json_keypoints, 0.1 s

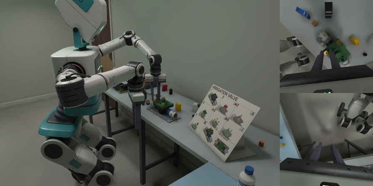R 345 -311 147, 0 0 -100, -17 99 0, 39. L 481 79 101, 1 0 -100, 100 -3 1, 26. Base. Camera 324 -1125 616, 4 93 -36, 100 -5 -2
{"right": {"points": [344.7, -310.6, 267.0, 350.1, -339.8, 147.1, 340.1, -281.5, 147.0]}, "left": {"points": [480.1, 78.3, 221.3, 503.8, 77.9, 101.4, 458.3, 79.5, 101.1]}, "base": [0.0, 0.0, 0.000]}

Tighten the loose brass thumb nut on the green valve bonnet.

{"right": {"points": [344.7, -310.5, 267.1, 350.1, -339.6, 147.1, 340.1, -281.3, 147.0]}, "left": {"points": [480.3, 78.1, 221.3, 502.9, 83.9, 101.4, 459.2, 73.4, 101.1]}}
